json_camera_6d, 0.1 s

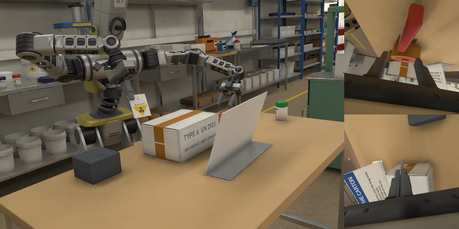R -149 -61 1166, 35 93 -14, -66 35 66, 0. L 266 -55 1665, -43 80 -42, 78 10 -62, 56. Base. Camera 455, -7 -97 -24
{"right": {"position": [-0.149, -0.061, 1.166], "rotation": [-0.663, 0.137, -0.736, -0.662, 0.351, 0.662], "gripper": 0.000}, "left": {"position": [0.266, -0.055, 1.665], "rotation": [0.452, 0.592, 0.667, 0.780, 0.100, -0.617], "gripper": 0.056}, "base": [0.000, 0.000, 0.000]}

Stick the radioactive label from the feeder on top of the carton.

{"right": {"position": [-0.102, -0.070, 1.186], "rotation": [-0.659, 0.162, -0.735, -0.640, 0.393, 0.660], "gripper": 0.000}, "left": {"position": [0.266, -0.055, 1.665], "rotation": [0.452, 0.593, 0.667, 0.780, 0.100, -0.617], "gripper": 0.056}, "base": [0.000, 0.000, 0.000]}
